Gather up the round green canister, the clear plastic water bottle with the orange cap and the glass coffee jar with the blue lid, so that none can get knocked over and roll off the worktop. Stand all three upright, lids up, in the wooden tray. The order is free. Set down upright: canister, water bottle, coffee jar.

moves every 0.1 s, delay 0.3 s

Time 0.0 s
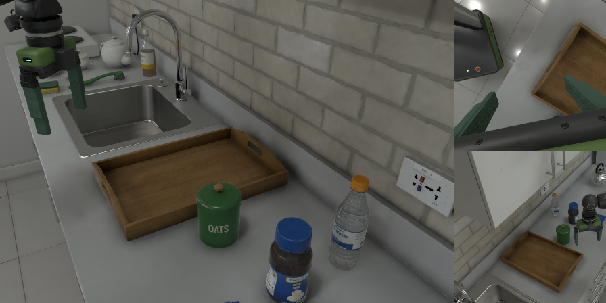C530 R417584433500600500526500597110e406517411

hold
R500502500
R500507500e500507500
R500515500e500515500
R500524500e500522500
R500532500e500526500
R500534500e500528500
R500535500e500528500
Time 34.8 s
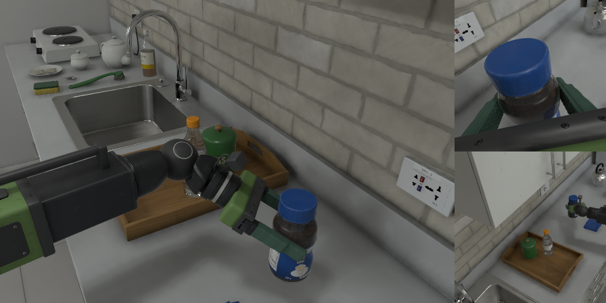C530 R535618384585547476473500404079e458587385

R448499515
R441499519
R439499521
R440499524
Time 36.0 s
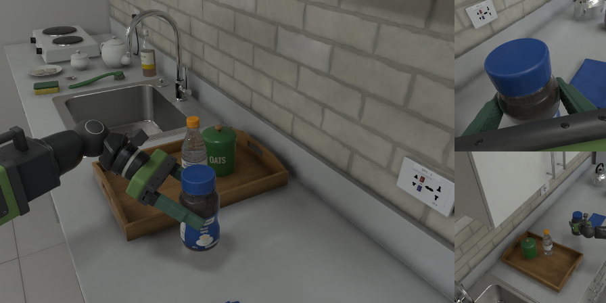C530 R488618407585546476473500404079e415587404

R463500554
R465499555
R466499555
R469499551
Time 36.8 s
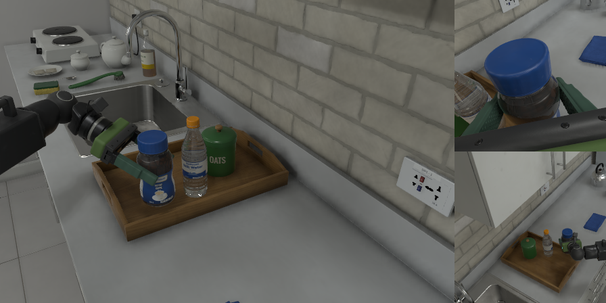C530 R462618442585546476472500404079e396587436

hold
hold
hold
R500500500
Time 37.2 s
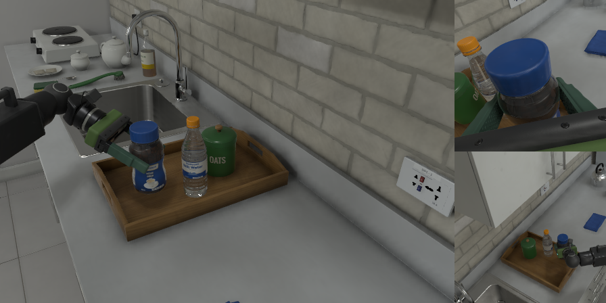C530 R458618451585546476473500404079e393587443

R500505500e500505501
R500513500e500513501
R500522500e501521501
R500529500e501526500
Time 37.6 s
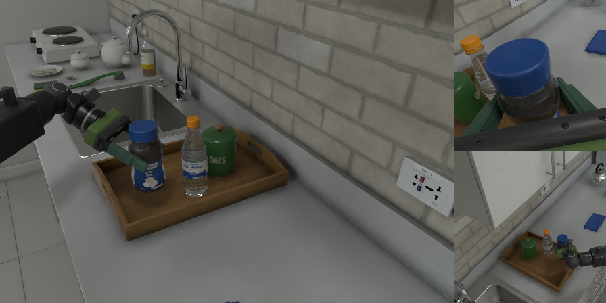C530 R457618451585546476473500404079e393587443

R500531500e501528500
R500528499e500528501
R499521499e499523501
hold
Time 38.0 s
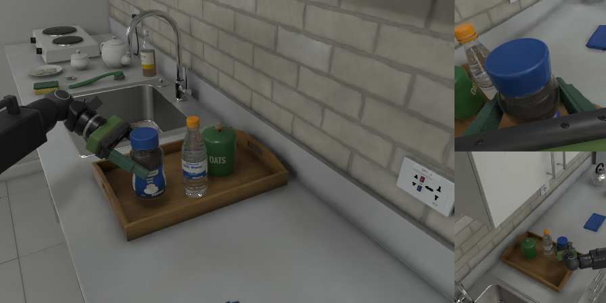C530 R458625451585547476473500404079e393595443

hold
hold
hold
R500501500500500501531
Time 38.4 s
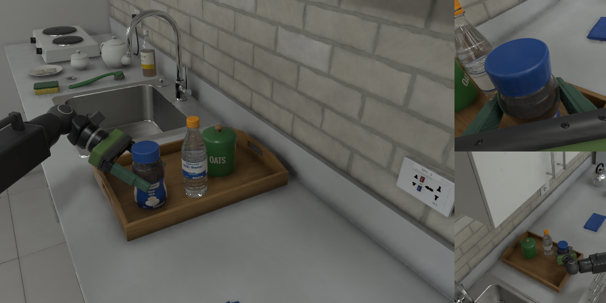C530 R457632451585546476473500404080e393601443

hold
hold
hold
R499498500500500499500
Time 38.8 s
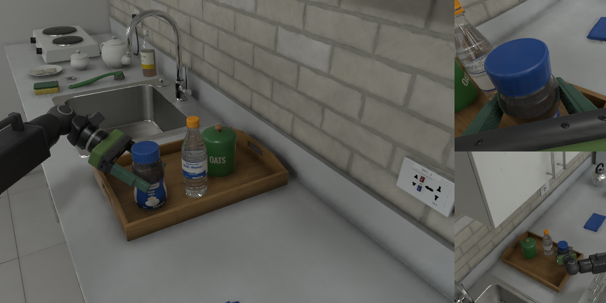C530 R457632451585547476473500404101e393601443

R495492502499500496500
R490484504497500493500
R486475505496500489500
R485467505495500485500
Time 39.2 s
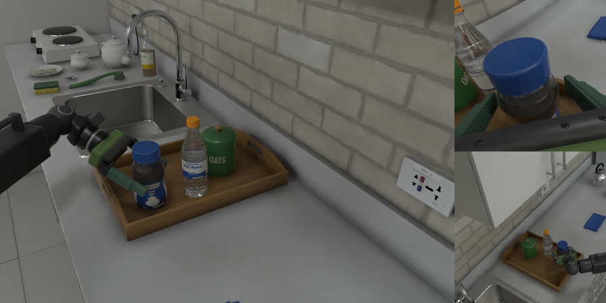C530 R457631451586546476473500404110e392601443

R486459504495500482500
R487454504494500480500
R489451504494500479500
R490449503494500479500
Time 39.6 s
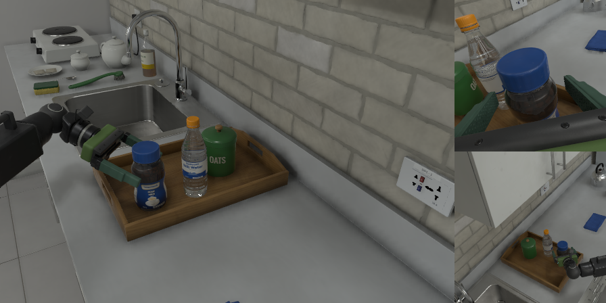C530 R452622452591531474473499404110e385601446

R491449502494500479500
R491450502494500479500
R492455502495500481500
R494464501496500485500
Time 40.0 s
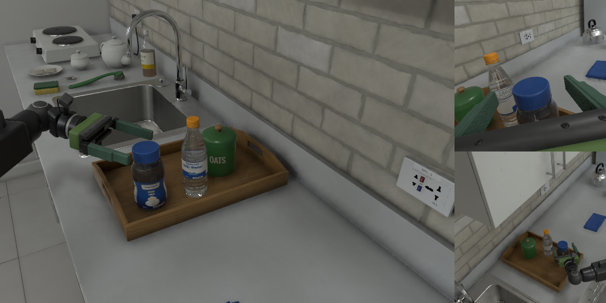C530 R448605454596507473473499404110e379601447

R496478501
R498489500499500495500
hold
hold
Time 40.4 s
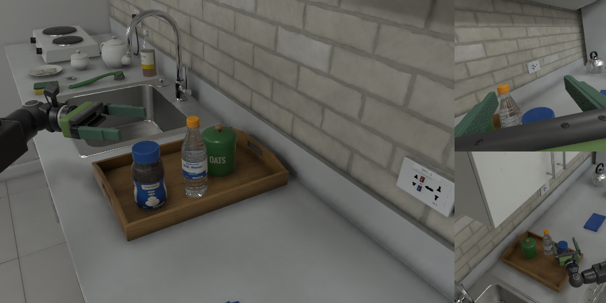C530 R446594454596489473473499404110e377601448

R501499500
hold
hold
hold
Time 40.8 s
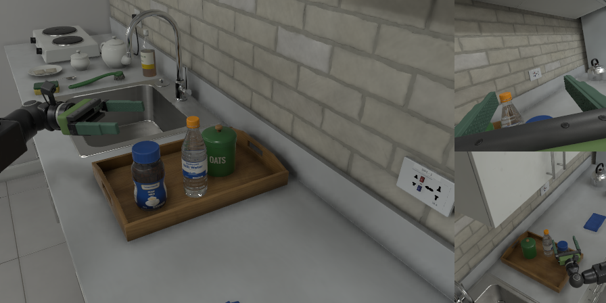C530 R446592454595487473473500404110e377601448

R501500500
hold
hold
hold
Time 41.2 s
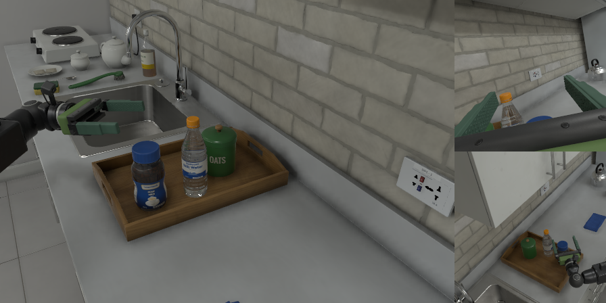C530 R446592454595487473473500404110e378601448

hold
hold
hold
hold
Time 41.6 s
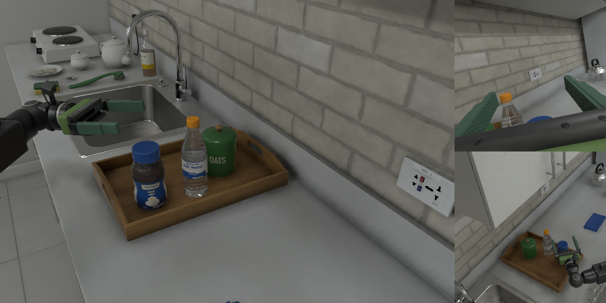C530 R446592454595487473473500404110e378601448

hold
hold
hold
hold
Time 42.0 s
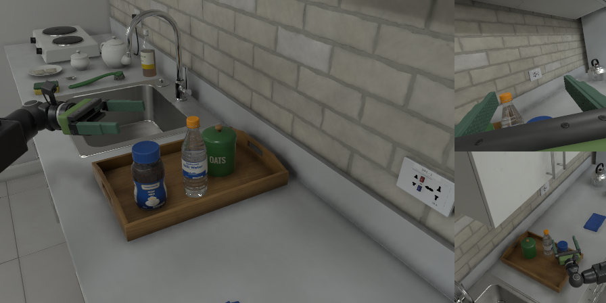C530 R446592454595487473473500404110e378601448

hold
hold
hold
hold
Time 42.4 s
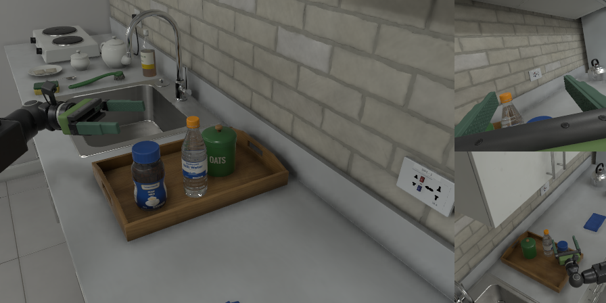C530 R446592454595487473473500404110e378601448

hold
hold
hold
hold
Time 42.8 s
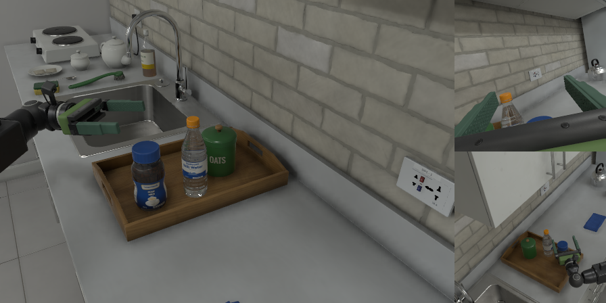C530 R446592454595487473473500404110e378601448

done
